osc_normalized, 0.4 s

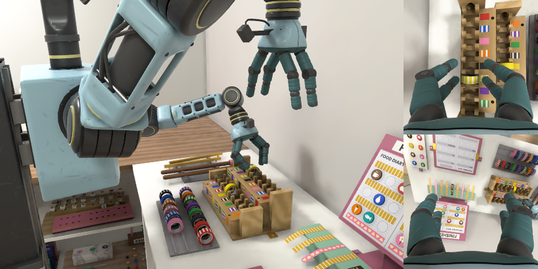R 393 -268 416, 0 0 -100, 0 100 0, 112, tips 19 -66 131, 19 66 131, -19 66 131, -19 -66 131. L 560 28 135, 2 -51 -86, -97 20 -14, 44, tips 19 30 131, 19 -30 131, -19 -30 131, -19 30 131. Base. Camera -15 -735 532, 44 85 -30, 88 -47 -3

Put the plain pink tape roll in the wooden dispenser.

[-0.002, 0.001, 0.001, 0.000, 0.000, 0.000, -1.00, 0.000, 0.000, 0.000, 0.000, 0.000, 0.000, 0.000, 0.000, 0.000, 0.000, 0.000, 0.000, -0.507, -0.088, 0.097, 0.007, 0.012, 0.002, 0.20, 0.000, 0.000, 0.000, 0.000, 0.000, 0.000, 0.000, 0.000, 0.000, 0.000, 0.000, 0.000, 0.000, 0.000, 0.000]
